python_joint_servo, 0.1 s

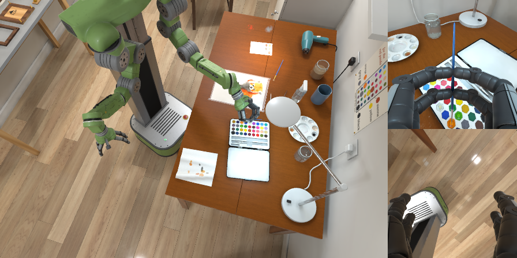R joints 72 -51 79 92 118 157 158, 190 -458 139, 10 -4 -99, -42 -91 -1, 126, tips 18 -74 147, 18 74 147, -18 74 147, -18 -74 147. L joints -8 -18 64 56 17 -55 101, 679 110 136, 81 -14 -57, -17 -99 0, 0, tips 19 7 130, 18 -7 130, -18 -7 131, -18 9 131. Torso joints 669. Base. Camera 836 -536 1352, -28 31 -91, 78 63 -3
right.servo_j([1.252, -0.882, 1.374, 1.604, 2.058, 2.737, 2.758])
right.gripper.move(0.126)
right.move_thumb(0.018, -0.074, 0.147)
right.move_index(0.018, 0.074, 0.147)
right.move_middle(-0.018, 0.074, 0.147)
right.move_ring(-0.018, -0.074, 0.147)
left.servo_j([-0.131, -0.315, 1.110, 0.983, 0.297, -0.955, 1.769])
left.gripper.move(0.000)
left.move_thumb(0.019, 0.007, 0.130)
left.move_index(0.018, -0.007, 0.130)
left.move_middle(-0.018, -0.007, 0.131)
left.move_ring(-0.018, 0.009, 0.131)
torso.move(0.669)
base.move(0.000, 0.000, 0.000)

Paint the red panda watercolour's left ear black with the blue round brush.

right.servo_j([1.251, -0.882, 1.373, 1.605, 2.058, 2.736, 2.759])
left.servo_j([-0.025, -0.340, 1.131, 1.002, 0.305, -0.974, 1.772])
left.move_thumb(0.019, -0.007, 0.120)
left.move_index(0.019, 0.018, 0.106)
left.move_middle(-0.017, 0.017, 0.113)
left.move_ring(-0.017, -0.015, 0.114)
